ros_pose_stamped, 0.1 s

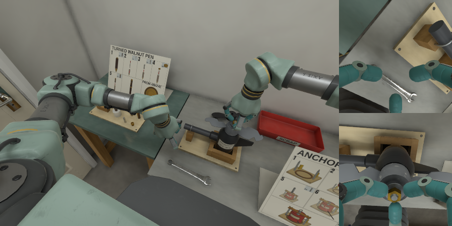R 541 -43 225, 0 0 -100, -43 -90 0, 23, tips 0 -20 133, 17 10 133, -17 9 133. L 427 174 141, 25 -16 -95, 92 -26 29, 40, tips 0 28 132, 24 -14 133, -24 -14 132. Base. Head 25 48. Camera 99 35 698, 60 28 -75, 42 -91 0
right_pose: {position: {x: 0.5411, y: -0.0430, z: 0.2254}, orientation: {x: 0.976, y: -0.218, z: -0.002, w: 0.001}}
right_gripper: {position: 0.0234}
right_thumb: {thumb_x: 0.0000, thumb_y: -0.0196, thumb_z: 0.1327}
right_index: {index_x: 0.0172, index_y: 0.0101, index_z: 0.1330}
right_middle: {middle_x: -0.0170, middle_y: 0.0094, middle_z: 0.1325}
left_pose: {position: {x: 0.4272, y: 0.1745, z: 0.1405}, orientation: {x: 0.791, y: 0.593, z: 0.056, w: 0.140}}
left_gripper: {position: 0.0399}
left_thumb: {thumb_x: 0.0000, thumb_y: 0.0282, thumb_z: 0.1324}
left_index: {index_x: 0.0242, index_y: -0.0136, index_z: 0.1328}
left_middle: {middle_x: -0.0243, middle_y: -0.0138, middle_z: 0.1324}
base: {forward: 0.0000, left: 0.0000, turn_left: 0.000}
head: {pan: 0.437, tilt: 0.838}

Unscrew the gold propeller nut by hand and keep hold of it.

right_pose: {position: {x: 0.5409, y: -0.0426, z: 0.2252}, orientation: {x: 0.854, y: -0.520, z: -0.002, w: 0.001}}
right_gripper: {position: 0.0236}
right_thumb: {thumb_x: 0.0000, thumb_y: -0.0194, thumb_z: 0.1327}
right_index: {index_x: 0.0173, index_y: 0.0107, index_z: 0.1330}
right_middle: {middle_x: -0.0175, middle_y: 0.0089, middle_z: 0.1324}
left_pose: {position: {x: 0.4499, y: 0.1803, z: 0.1828}, orientation: {x: 0.778, y: 0.584, z: 0.087, w: 0.214}}
left_gripper: {position: 0.0397}
left_index: {index_x: 0.0238, index_y: -0.0130, index_z: 0.1327}
left_middle: {middle_x: -0.0244, middle_y: -0.0138, middle_z: 0.1324}
head: {pan: 0.435, tilt: 0.838}
